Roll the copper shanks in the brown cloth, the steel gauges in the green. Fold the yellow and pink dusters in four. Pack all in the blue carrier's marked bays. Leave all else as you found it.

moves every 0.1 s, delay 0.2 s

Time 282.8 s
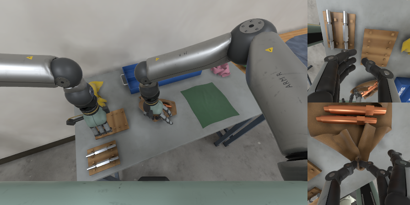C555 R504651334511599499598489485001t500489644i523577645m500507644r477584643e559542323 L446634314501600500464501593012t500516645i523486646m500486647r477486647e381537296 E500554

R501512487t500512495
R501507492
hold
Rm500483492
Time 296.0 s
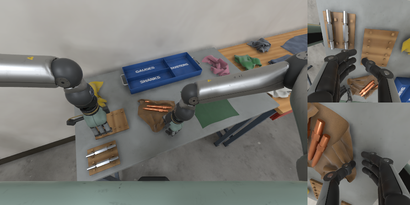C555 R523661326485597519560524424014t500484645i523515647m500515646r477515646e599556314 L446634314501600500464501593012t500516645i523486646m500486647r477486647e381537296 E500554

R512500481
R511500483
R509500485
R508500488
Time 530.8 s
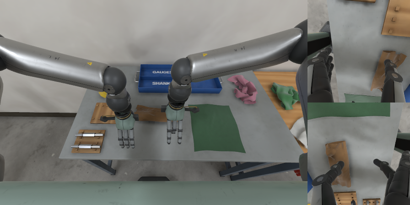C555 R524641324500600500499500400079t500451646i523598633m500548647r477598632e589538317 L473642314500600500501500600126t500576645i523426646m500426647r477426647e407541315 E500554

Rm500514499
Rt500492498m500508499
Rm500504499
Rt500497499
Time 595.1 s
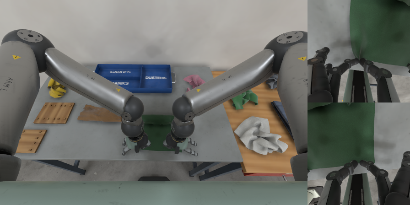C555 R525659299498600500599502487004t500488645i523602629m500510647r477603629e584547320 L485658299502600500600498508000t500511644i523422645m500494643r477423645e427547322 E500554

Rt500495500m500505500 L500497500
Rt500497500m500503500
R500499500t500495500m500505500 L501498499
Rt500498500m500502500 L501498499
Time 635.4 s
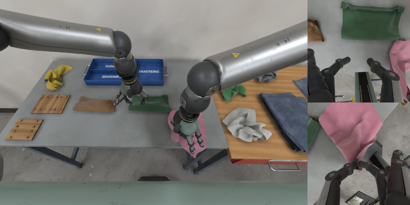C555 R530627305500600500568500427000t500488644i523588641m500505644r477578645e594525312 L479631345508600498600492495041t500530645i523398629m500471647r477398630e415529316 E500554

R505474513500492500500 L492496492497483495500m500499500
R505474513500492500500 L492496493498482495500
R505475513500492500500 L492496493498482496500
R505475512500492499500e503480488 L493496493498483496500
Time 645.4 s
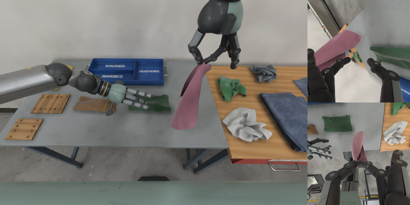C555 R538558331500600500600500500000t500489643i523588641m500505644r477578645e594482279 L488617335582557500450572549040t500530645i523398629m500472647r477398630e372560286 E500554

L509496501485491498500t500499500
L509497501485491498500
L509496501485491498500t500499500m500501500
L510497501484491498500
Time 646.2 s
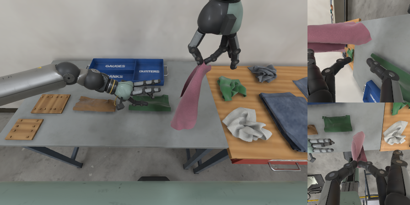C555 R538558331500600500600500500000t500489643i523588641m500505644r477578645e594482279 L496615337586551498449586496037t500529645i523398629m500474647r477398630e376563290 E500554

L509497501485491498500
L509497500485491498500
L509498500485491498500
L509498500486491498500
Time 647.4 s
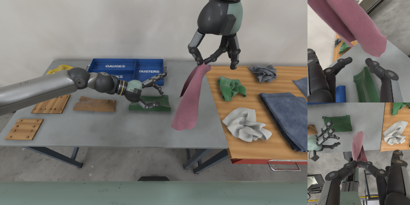C555 R538559331500600500600500500000t500489643i523588641m500505644r477578645e594482280 L507613339591542502473561426032t500526644i523398630m500476647r477398630e380572293 E500554

L509498499485491497500i500498498m500501500
L509499499485490496500m500501500
L509498500485491496500m500501500
L508499500486492497500m500499500
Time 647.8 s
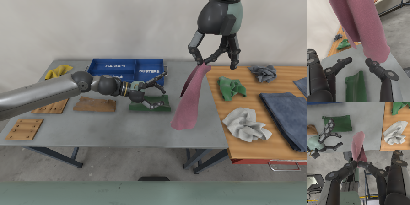C555 R538559331500600500600500500000t500489643i523588641m500505644r477578645e594482280 L511613339592539506488543411032t500526644i523399631m500476647r477398630e381576292 E500554

L507499500488492498500t500499500i500498498m500499500e503504501
L507499499488492498500i500497497m500499500e502503501
L507498499489493497500m500501500
L506499499490494497500m500501500
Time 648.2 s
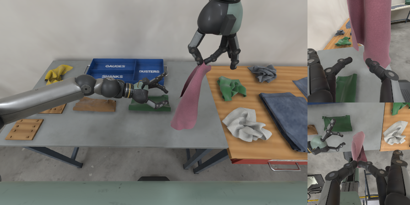C555 R538559331500600500600500500000t500489643i523588641m500505644r477578645e594482280 L514612340593536511502523403032t500526644i523399631m500476647r477398630e383579292 E500554

L505499499491494498500i500498498
L504499499493495499500i500497497
L504499499495496499500
L503499499496497499500
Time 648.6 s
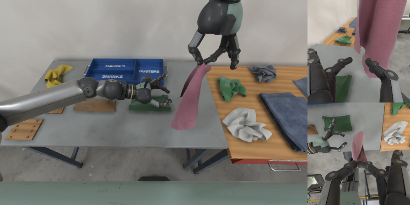C555 R538559331500600500600500500000t500489643i523588641m500505644r477578645e594482280 L517612340593534514513507401031t500525644i523399631m500477647r477398630e384581292 E500554

hold
L501499499499500500500
hold
hold
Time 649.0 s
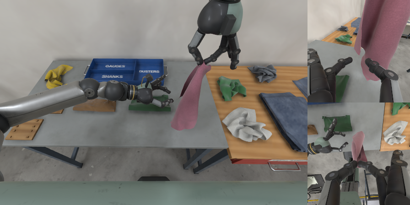C555 R538559331500600500600500500000t500489643i523588641m500505644r477578645e594482280 L518612340593534516517501401030t500525644i523400631m500477647r477398630e384582292 E500554

hold
L506501500t500498500i500498498m500502500
L512502501m500505499
L516504502500499500500t500500501m500501500
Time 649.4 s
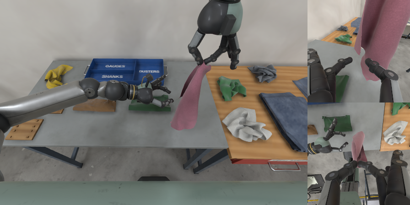C555 R538559331500600500600500500000t500489643i523588641m500505644r477578645e594482280 L518612340593534516517500401030t500525644i523400631m500477647r477398630e385582292 E500554

L517505503t500497500m500503500
L515504502m500504499
L512503501t500493498i500500499m500510497r500502502
L510503500t500498500i500497497m500501500r500499499
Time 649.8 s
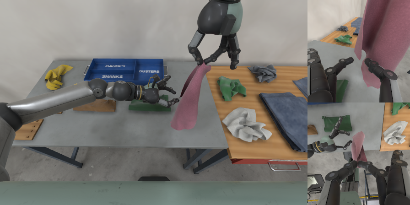C555 R538559331500600500600500500000t500489643i523588641m500505644r477578645e594482280 L525614342593534516517500402025t500523645i523400632m500480646r477398630e390585296 E500554

L509503500t500498500i500497497m500502500r500499499e508501506
L506502500t500495499i500498498m500506499r500501501
L504500500t500501501i500495496m500499501r500499499
L502500499t500501501i500496496m500496502r500498498
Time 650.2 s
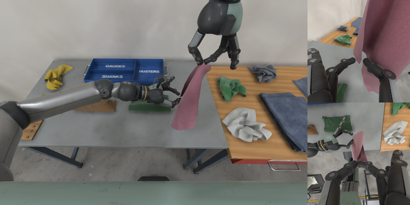C555 R538559331500600500600500500000t500489643i523588641m500505644r477578645e594482280 L529615343593534516518500402017t500520644i523402633m500485645r477399631e393586298 E500554

Li500496496
Li500496496m500497501
Li500496496m500499500r500497497
Lt500498500m500502500r500498498
L502499500t500497499i500496496m500505498
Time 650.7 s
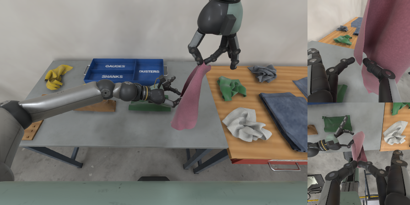C555 R538559331500600500600500500000t500489643i523588641m500505644r477578645e594482280 L530616343593534516518500402019t500520645i523402633m500482647r477399631e394587299 E500554

L503499500t500494498i500498498m500510497r500501500
L503499499t500497500i500495496m500502500r500498498
L502499499t500498500i500495496m500502500
Lt500493498i500498498m500509497r500498498
Lt500501501i500497497m500499501r500496496
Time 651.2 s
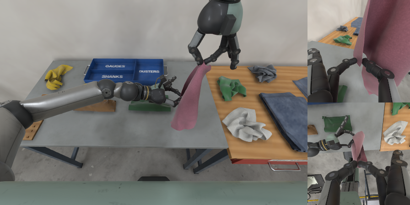C555 R538559331500600500600500500000t500489643i523588641m500505644r477578645e594482279 L531616343593534516518500402009t500516644i523403634m500489645r477402633e395587299 E500554

Lt500497499i500499499m500504499r500497497
Lt500493497i500504503m500509496r500499499
Lt500487495i500506505m500518491r500502502
Li500506505m500516492r500504503
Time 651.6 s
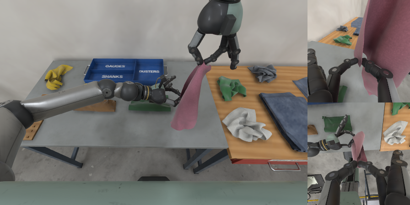C555 R538559331500600500600500500000t500489643i523588641m500505644r477578645e594482280 L531616343593534517518500402005t500513644i523399630m500491645r477402634e395587299 E500554

Li500506505r500505503
Lt500489495i500507505r500505503
Li500507505m500517492r500506504
Lr500507504
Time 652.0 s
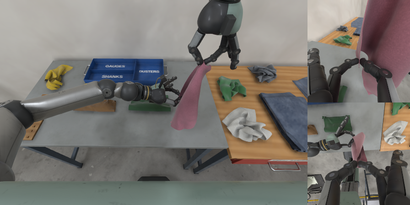C555 R538559331500600500600500500000t500489643i523588641m500505644r477578645e594482279 L531616343593534517518500402000t500511643i523405636m500494644r477407637e395587299 E500554

Li500505503r500507504
Lt500488495
Lr500505502
Li500503502r500504502
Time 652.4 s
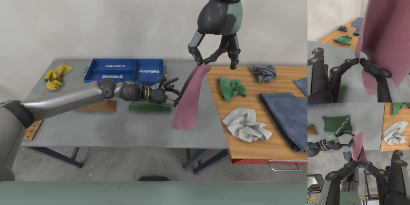C555 R538559331500600500600500500000t500489643i523588641m500505644r477578645e594482280 L531616343593534516518500402000t500511643i523412640m500494644r477415642e395587299 E500554

Lm500518491r500504502
Lr500503501
Li500500499
Li500499499
Li500500499
Li500503502
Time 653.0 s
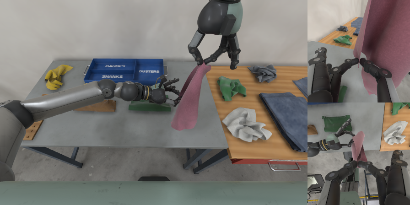C555 R538559331500600500600500500000t500489643i523588641m500505644r477578645e594482280 L531616343593534516518500402000t500511644i523417643m500494645r477422645e395587299 E500554

Li500504502
Li500504502
Li500502500
Li500502500
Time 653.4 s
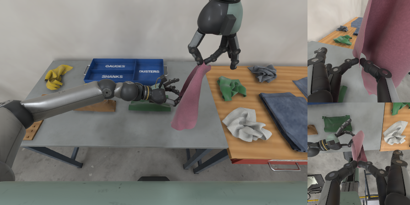C555 R538559331500600500600500500000t500489643i523588641m500505644r477578645e594482280 L531616343593534516518500402000t500511644i523418644m500494645r477422645e395587299 E500554

Li500502501
hold
hold
L497498499500501501500
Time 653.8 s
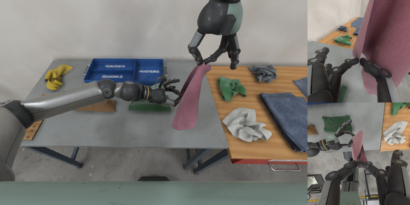C555 R538559331500600500600500500000t500489643i523588641m500505644r477578645e594482280 L531616343593534516518500402000t500511644i523422645m500493645r477422645e395587299 E500554

R500500498 L493497498500502503500
R500502498 L487495497499503506500
R500503498 L481493495499504509500
R500504498501500501500 L477491494498505512500
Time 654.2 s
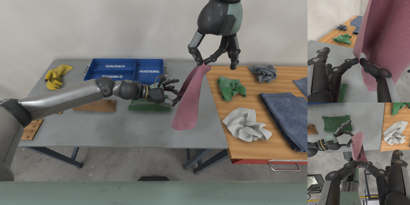C555 R538559331500600500600500500000t500489643i523588641m500505644r477578645e594482279 L529615342592537515516500401000t500510644i523423646m500493645r477422645e394585300 E500554

R500504497 L475490494498506514500
R500505497 L474489493498507514500
R500505498 L475489493497507514500e497468508
R500505497 L477489493498505514500e499468508
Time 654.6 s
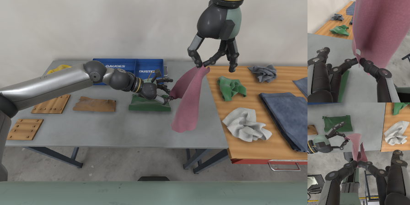C555 R538561331499600501600501500000t500489643i523588641m500505644r477578645e596483280 L518612340584553507508500400000t500510644i523423646m500493645r477422645e391575301 E500554

R500505497 L480489493500504513500
R500506496 L481489492501504513500
R500507495 L482488491501503513500
R500507494 L483488490501503513500
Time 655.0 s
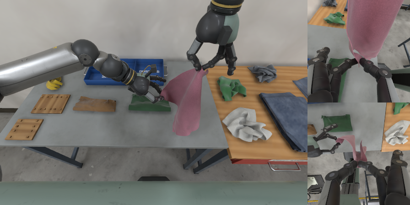C555 R538564330500600500600500500000t500489643i523588641m500505644r477578645e596484281 L508608337572569500501499400000t500510644i523423646m500493645r477422645e389562304 E500554

R500508494e501501501 L483487491502503513500
R500509493 L483486490502503513500
R500509492 L484487489502503514500
R500510493 L484486489502503514500
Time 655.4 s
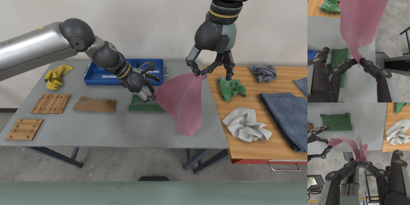C555 R538567328500600501600500500000t500489643i523588641m500505644r477578645e598485281 L500603334558582500497502400000t500510644i523423646m500493645r477422645e390552306 E500554

R500510493 L486486489502503513500e512471505
R500511492 L486486488501503514500e515475507
R499512491 L486484488501504514500e519482509
R499513491 L490488491500503511500
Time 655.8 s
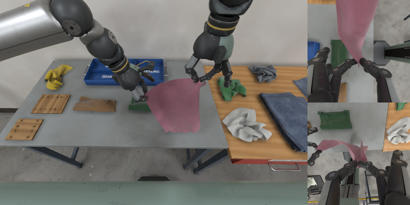C555 R538572325500600500600500500000t500489643i523588641m500505644r477578645e599487282 L492597330540592501493504400000t500510644i523423646m500493645r477422645e393541308 E500554

R500515490 L495494496
R500511492 L499498498500501501500
R499504496 L500499499
Lt500488495m500519490
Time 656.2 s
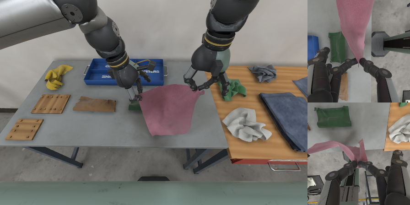C555 R538578322499600500600501500000t500489643i523588641m500505644r477578645e601489284 L488594327528596500489503401000t500510644i523423646m500493645r477422645e398535310 E500554

hold
hold
hold
R500500499
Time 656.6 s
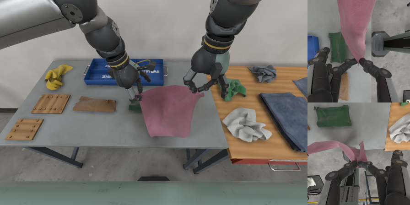C555 R537579322499600500600501500000t500489643i523588641m500505644r477578645e602490284 L489594327529596500489503401000t500510644i523423646m500493646r477422645e399535310 E500554

R499500500
hold
hold
hold
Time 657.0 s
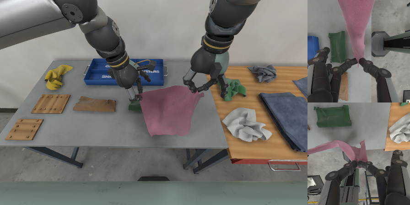C555 R537579322499600500600501500000t500489643i523588641m500505644r477578645e601490284 L489594327529596500489503401000t500510644i523423646m500493646r477422645e399535310 E500554

hold
hold
hold
hold
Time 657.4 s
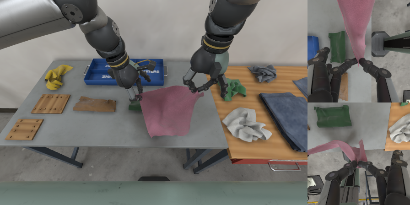C555 R537579322499600500600501500000t500489643i523588641m500505644r477578645e601490284 L489594327529596500489503401000t500510644i523423646m500493646r477422645e399535310 E500554

hold
hold
hold
hold
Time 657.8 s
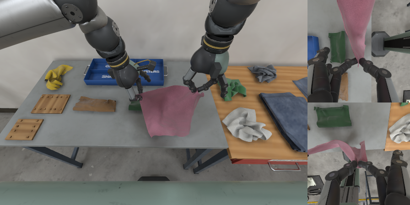C555 R537579322499600500600501500000t500489643i523588641m500505644r477578645e601490284 L489594327529596500489503401000t500510644i523423646m500493646r477422645e399535310 E500554

hold
hold
hold
hold
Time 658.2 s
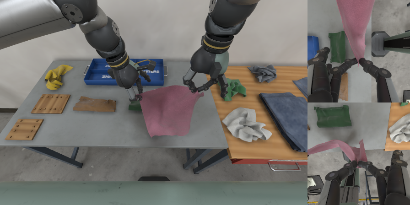C555 R537579322499600500600501500000t500489643i523588641m500505644r477578645e601490284 L489594327529596500489503401000t500510644i523423646m500493646r477422645e399535310 E500554

hold
hold
hold
hold
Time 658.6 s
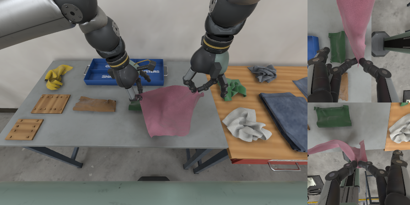C555 R537579322499600500600501500000t500489643i523588641m500505644r477578645e601490284 L489594327529596500489503401000t500510644i523423646m500493646r477422645e399535310 E500554

hold
hold
hold
hold
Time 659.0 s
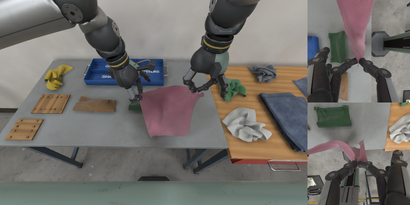C555 R537579322499600500600501500000t500489643i523588641m500505644r477578645e601490284 L489594327529596500489503401000t500510644i523423646m500493646r477422645e399535310 E500554

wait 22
Lt500488495
hold
hold
R500500498 L499499498500501501500m500520490
R500501499 L498498498501504502500e502490499
